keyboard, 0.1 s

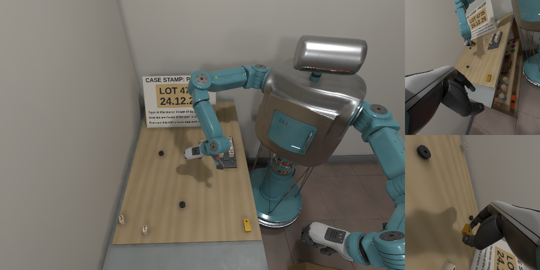R -57 812 647, -6 84 54, -100 -1 -9, 10, tips 15 29 124, 16 62 125, 6 45 63. L 308 664 203, 3 100 1, 80 -2 -60, 21, tips 15 -22 125, 15 -72 126, 7 -43 74. Base. Camera 925, -1 72 70, 100 1 0

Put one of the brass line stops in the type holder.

R> d30 w2 e1 x10 L> x1
